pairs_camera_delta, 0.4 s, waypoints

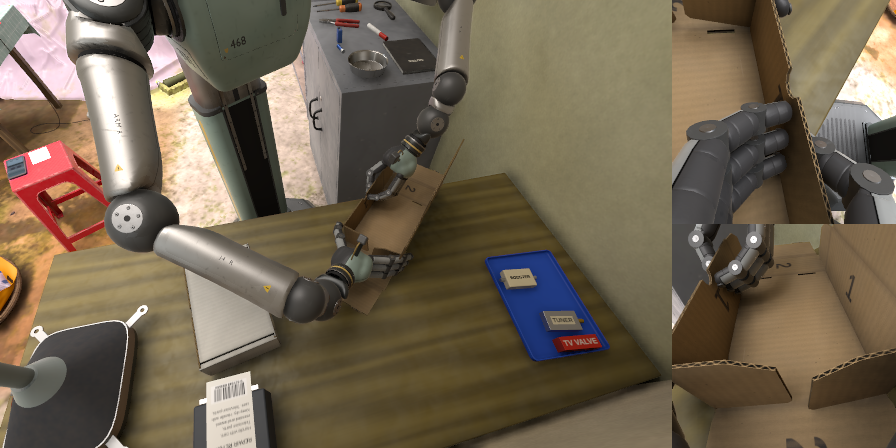R 86 44 743, 49 -42 76, 84 46 -28, 126, tips 0 -90 135, 23 99 131, 0 96 133, -23 92 135. L 103 -81 822, -58 73 35, -67 -68 30, 0, tips 0 13 144, 23 -3 144, 0 -3 145, -23 -3 144. Base. Camera 674, 2 -56 -82

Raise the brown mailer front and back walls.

R: position x=+2 y=-2 z=+2 rotation rx=+0.1 ry=-0.7 rz=-1.0 thumb thumb_x=+0 thumb_y=-4 thumb_z=-3 index index_x=+0 index_y=+1 index_z=-1 middle middle_x=+0 middle_y=-2 middle_z=+2 ring ring_x=+0 ring_y=+2 ring_z=-1 | L: position x=+0 y=+4 z=+7 rotation rx=+0.5 ry=+0.3 rz=+0.1 thumb thumb_x=+0 thumb_y=-23 thumb_z=-12 index index_x=+0 index_y=+8 index_z=-3 middle middle_x=+0 middle_y=+11 middle_z=-4 ring ring_x=+0 ring_y=+7 ring_z=-3 | base forward=+0 left=+0 turn_left=+0.0
